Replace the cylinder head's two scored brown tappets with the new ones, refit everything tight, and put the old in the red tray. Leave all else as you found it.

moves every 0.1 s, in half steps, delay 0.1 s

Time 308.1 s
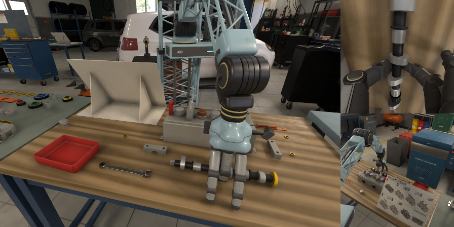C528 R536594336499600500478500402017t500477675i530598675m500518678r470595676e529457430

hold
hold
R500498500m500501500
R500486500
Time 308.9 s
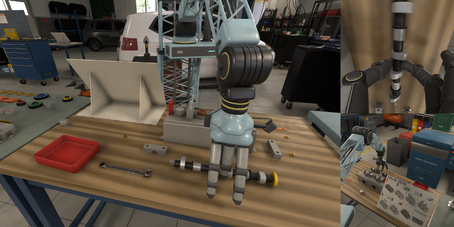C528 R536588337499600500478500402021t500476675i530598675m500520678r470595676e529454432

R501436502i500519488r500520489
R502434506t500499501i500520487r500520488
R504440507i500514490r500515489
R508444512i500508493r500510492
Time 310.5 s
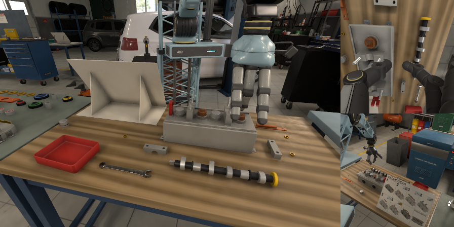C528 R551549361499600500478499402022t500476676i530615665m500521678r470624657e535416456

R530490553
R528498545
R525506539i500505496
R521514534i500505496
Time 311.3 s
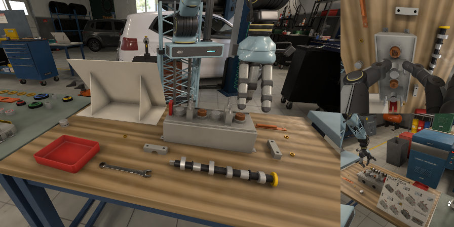C528 R561552377498600500478500402022t500476676i530623659m500521678r470624657e540408464

R502536506
R501524502
hold
hold
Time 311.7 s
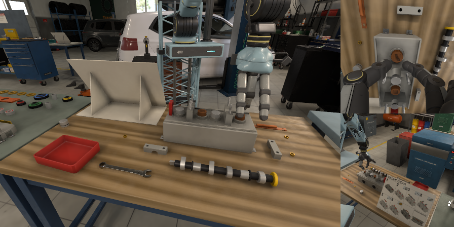C528 R561558378499600500478500402022t500476676i530624657m500521678r470624657e541411462

hold
R501506502t500499500m500501500
R501514502t500495500m500505500
R498520501t500492500m500508500
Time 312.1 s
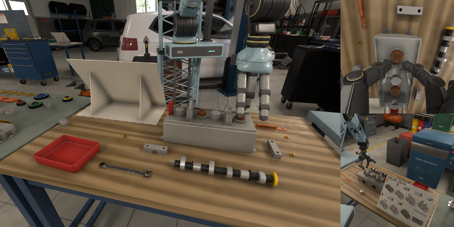C528 R562559378499600500478500402023t500476676i530624657m500522678r470624657e541411462

R498522501t500490500m500510500
R500520500t500491500m500509500
R500518500
R500516500
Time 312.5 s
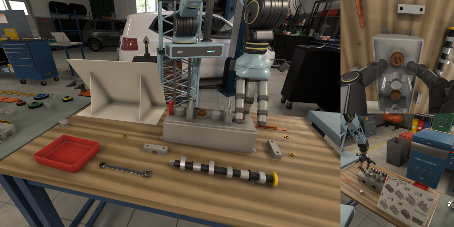C528 R561563378499600500478500402044t500466676i530624657m500533678r470624657e542413460

R500518500
R500518500
R500518500
R500516500
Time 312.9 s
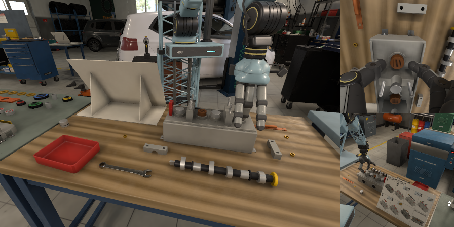C528 R561566378499600501478500402047t500464676i530624657m500534678r470624657e542415458

R500514500
R500508500
hold
hold
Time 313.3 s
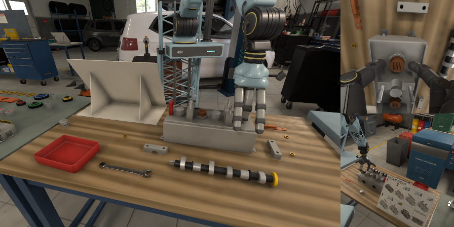C528 R561569378499600500478500402047t500464676i530624657m500534678r470624657e543416457

Rt500503500m500498500
Rt500506500m500494500
Rt500509500m500491500
Rt500506500m500489500
Rt500506500m500494500
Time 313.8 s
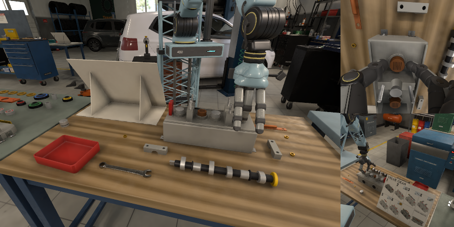C528 R561569378499600500478500402034t500470676i530624657m500528678r470624657e543416457

Rt500502499m500498499
Rt500509497i500497503m500488495r500497503
Rt500516494i500493506m500477491r500493506
Rt500519493i500493506m500472488r500493506
R498490501t500519493i500492506m500470487r500492506
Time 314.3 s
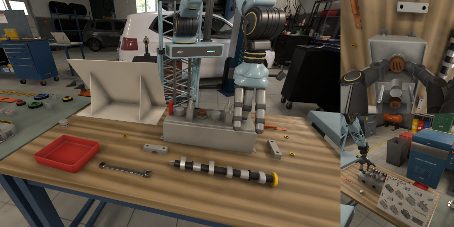C528 R561569378499600500478500402028t500473676i530623658m500524678r470623658e543416457

R498478501t500519493i500492506r500492506
R500470500i500492506r500492506
R500472500i500492505r500492505
R500482500i500492505r500492505
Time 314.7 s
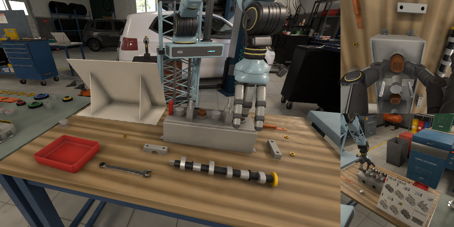C528 R561565378499600500478500402026t500474675i530612667m500524677r470612667e542414458

R500492500503500500500i500492505r500493504
Ri500492505r500493504
hold
R500496500r500495502
